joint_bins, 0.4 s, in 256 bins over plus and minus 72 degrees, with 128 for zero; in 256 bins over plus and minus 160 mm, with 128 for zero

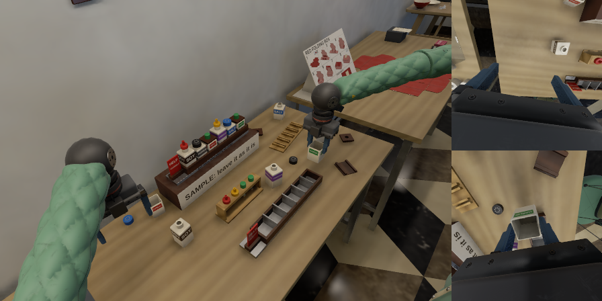R joints 102 49 -101 119 -85 84 -32, 672 -175 140, 1 0 -100, -98 -18 -1, 48. L joints 113 71 -101 104 99 -98 32, 711 511 266, 0 0 -100, 0 -100 0, 110. Torso joints 534. Camera 216 522 807, 64 -42 -64, -60 -79 -9

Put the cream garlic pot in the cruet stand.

127 120 128 131 128 126 140 93 128 128 128 128 128 128 128 255 128
